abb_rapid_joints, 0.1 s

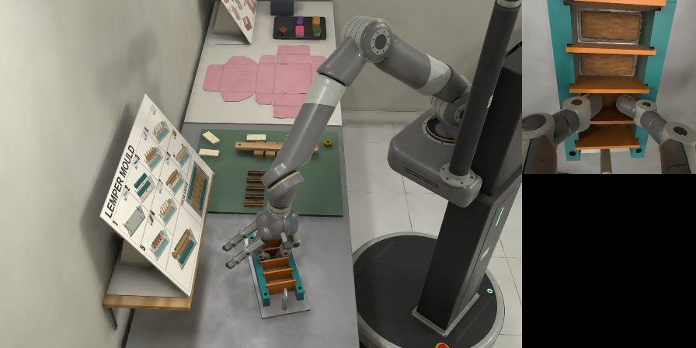R joints -58 46 25 95 -43 48 30, 212 588 54, 5 7 -100, 57 82 9, 15, tips 0 -20 176, 30 124 157, 0 19 178, -30 125 157. Torso joints 710. Base. Camera -471 1307 1269, 52 -52 -68, -72 -70 -2
MoveAbsJ [-57.6,45.5,25.4,95.1,-42.8,48.3,30.4], vmax, fine, tool0;
g_MoveTo 15.5;
Set_thumb [0.0,-20.2,175.7];
Set_index [30.3,124.5,156.9];
Set_middle [0.0,18.6,178.0];
Set_ring [-30.3,124.6,156.8];
Set_torso [710.0];
Set_base [0.0,0.0,0.0];

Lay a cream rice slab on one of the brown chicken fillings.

MoveAbsJ [-57.5,45.1,25.4,95.6,-42.8,48.2,30.4], vmax, fine, tool0;
g_MoveTo 21.8;
Set_thumb [0.0,-25.6,177.3];
Set_index [30.3,124.8,156.6];
Set_middle [0.0,18.6,178.3];
Set_ring [-30.3,124.9,156.5];
Set_base [0.2,0.0,0.0];
